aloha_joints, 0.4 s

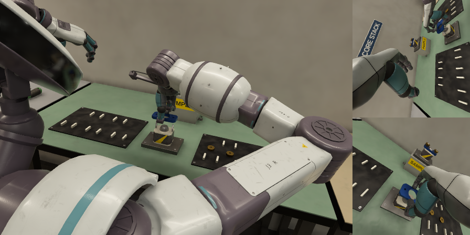R joints 128 39 -80 117 61 -88 72, 728 -41 972, 1 -1 -100, 100 7 1, 24, tips 24 27 134, 25 88 135, 9 56 79. L joints 150 74 -86 125 78 -65 0, 685 298 1144, 50 27 -82, -65 75 -15, 68, tips 22 -14 154, 30 -102 155, 6 -102 155. Torso joints 289. Base. Camera -98 -341 1412, 86 27 -44, 34 -94 9
[2.625, 1.283, -1.493, 2.186, 1.353, -1.134, -0.003, 0.57, 0.022, -0.014, 0.154, 0.030, -0.102, 0.155, 0.006, -0.102, 0.155, 2.232, 0.688, -1.394, 2.041, 1.062, -1.543, 1.249, 0.20, 0.024, 0.027, 0.134, 0.025, 0.088, 0.135, 0.009, 0.056, 0.079, 0.289, 0.000, 0.000, 0.000]

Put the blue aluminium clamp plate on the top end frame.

[2.625, 1.284, -1.493, 2.187, 1.353, -1.133, -0.003, 0.57, 0.022, -0.014, 0.154, 0.030, -0.102, 0.155, 0.006, -0.103, 0.155, 2.221, 0.681, -1.397, 2.044, 1.050, -1.539, 1.259, 0.07, 0.025, 0.038, 0.130, 0.027, 0.076, 0.131, 0.009, 0.056, 0.078, 0.289, 0.000, 0.000, 0.000]
